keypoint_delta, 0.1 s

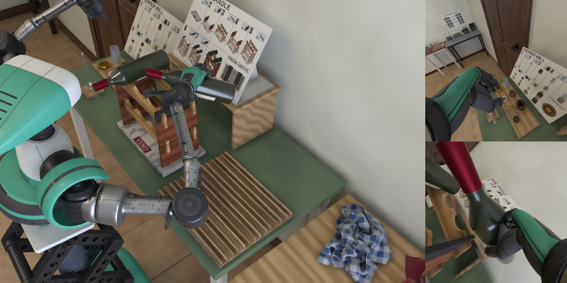R -54 890 1144, 31 81 49, 14 -55 82, 67, tips 17 9 125, 21 91 127, 4 91 125, -13 89 122, -27 91 109. L -431 851 1544, 31 91 26, 48 8 -87, 20, tips 15 -29 124, 21 -65 126, 4 -64 125, -13 -65 122, -27 -67 110. Base. Camera 2087, 0 71 70, 100 0 0

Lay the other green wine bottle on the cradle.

R475487506520488504495512486t498533494i500492501m500490499r500495500l500500500 L499499499502500496498500504t500500500m500501500r500500500l500501500
